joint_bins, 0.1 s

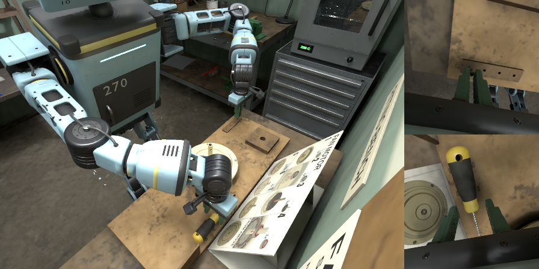R joints 97 6 -96 45 -92 80 127, 612 -91 54, 0 -1 -100, -100 -5 0, 46. L joints 112 69 -119 120 -99 69 53, 376 344 57, 0 -1 -100, 2 -100 1, 8. Torso joints 484. Base. Camera 807 -335 694, -50 51 -69, 73 69 -2

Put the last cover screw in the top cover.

126 127 128 125 128 127 127 106 128 119 132 131 130 130 131 0 128 128 128 128
